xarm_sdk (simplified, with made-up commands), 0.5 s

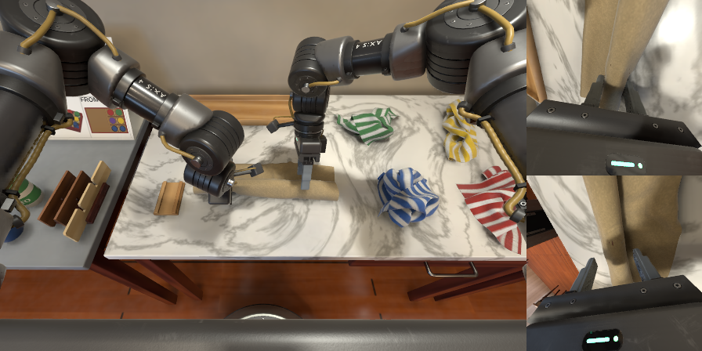R 488 -105 874, -41 0 -91, 91 0 -41, 64. L 479 97 850, 45 0 -89, -89 0 -45, 35. Base. Head 0 54. Camera 123 0 1392, 58 0 -81, 0 -100 0
right.set_servo_cartesian([487.9, -104.8, 874.3, -156.0, -0.1, 89.8])
right.set_gripper_position(497)
left.set_servo_cartesian([479.0, 97.3, 850.4, -152.9, 0.0, -90.2])
left.set_gripper_position(272)
base.move(0.0, 0.0, 0.0)
head.move(0.1, 54.4)

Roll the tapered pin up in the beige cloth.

right.set_servo_cartesian([478.1, -104.3, 874.8, -176.5, -0.1, 89.9])
left.set_servo_cartesian([479.2, 97.3, 851.3, -152.9, 0.0, -90.1])
left.set_gripper_position(251)
base.move(-0.1, 0.0, 0.0)
head.move(0.2, 54.4)
